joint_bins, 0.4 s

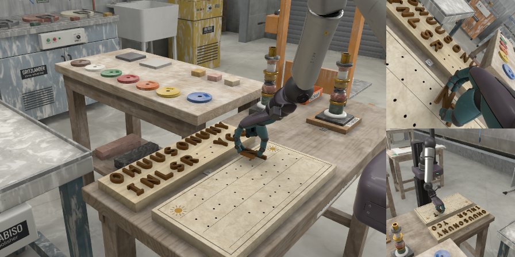R joints 10 52 -12 107 112 31 -138, 547 -86 69, 0 0 -100, 95 31 0, 42, tips 15 17 124, 24 76 125, 6 72 125, -10 42 57, -22 42 51. Torso joints 766. Base. Camera -52 713 601, 66 -62 -43, -68 -73 1

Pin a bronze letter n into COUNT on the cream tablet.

128 129 127 130 131 130 124 71 128 128 128 128 128 128 128 128 128 128 128 128 128 128 128 128 128 128 128
